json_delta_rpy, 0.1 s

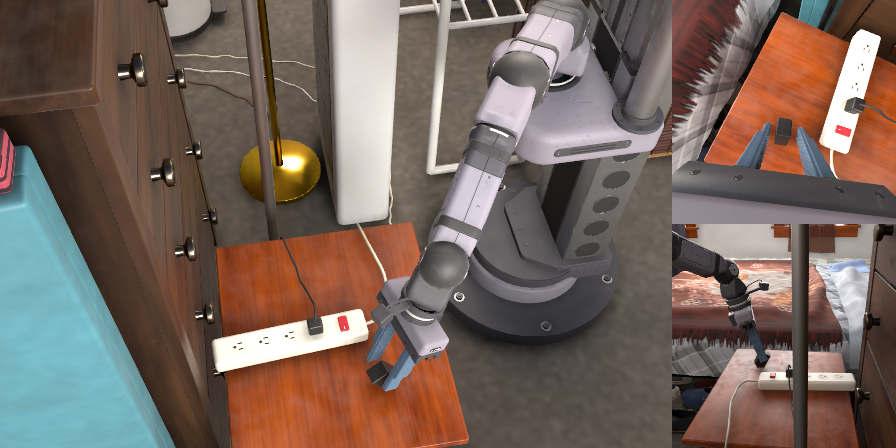R 466 491 529, 31 8 -95, 29 -96 1, 48. Camera 613 1071 1746, -8 -59 -81, -99 15 -2

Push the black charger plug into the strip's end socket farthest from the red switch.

{"arm": {"position": {"x": 1.6, "y": 0.7, "z": -4.8}}}
